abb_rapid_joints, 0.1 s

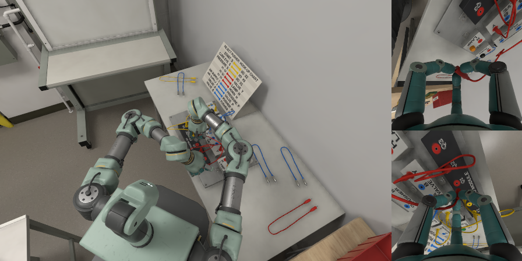R joints 92 -4 -92 60 -122 108 128, 557 75 110, 0 0 -100, 15 99 0, 6, tips 0 -10 147, 10 6 147, -10 5 147. L joints 82 19 -75 134 -148 108 106, 388 -42 161, 30 -39 -87, 86 51 7, 11, tips 0 16 132, 11 -6 131, -10 -6 131. Torso joints 330. Base. Camera 0 -172 1044, 52 24 -82, 42 -91 0
T_ROB_R: MoveAbsJ [91.9,-3.9,-92.2,60.3,-122.1,107.9,128.5], vmax, fine, tool0;
T_ROB_R: g_MoveTo 6.5;
T_ROB_R: Set_thumb [0.0,-9.7,146.8];
T_ROB_R: Set_index [10.5,6.4,147.1];
T_ROB_R: Set_middle [-10.5,5.4,146.8];
T_ROB_L: MoveAbsJ [82.1,19.2,-75.5,133.7,-147.7,107.7,106.1], vmax, fine, tool0;
T_ROB_L: g_MoveTo 10.9;
T_ROB_L: Set_thumb [0.0,15.5,131.7];
T_ROB_L: Set_index [10.8,-6.5,131.0];
T_ROB_L: Set_middle [-10.4,-6.2,131.1];
Set_torso [330.3];
Set_base [0.0,0.0,0.0];

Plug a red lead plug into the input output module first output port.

T_ROB_R: MoveAbsJ [90.8,-3.8,-92.4,60.5,-122.6,106.9,129.1], vmax, fine, tool0;
T_ROB_R: g_MoveTo 3.4;
T_ROB_R: Set_thumb [0.0,-8.6,146.3];
T_ROB_R: Set_index [9.2,5.2,146.5];
T_ROB_R: Set_middle [-9.2,5.2,146.4];
T_ROB_L: MoveAbsJ [81.9,19.3,-75.6,133.7,-147.8,107.6,106.0], vmax, fine, tool0;
T_ROB_L: g_MoveTo 0.0;
T_ROB_L: Set_thumb [0.0,7.4,126.5];
T_ROB_L: Set_index [9.6,-1.3,128.9];
T_ROB_L: Set_middle [-11.0,-2.0,129.8];
Set_base [-0.1,0.1,0.0];
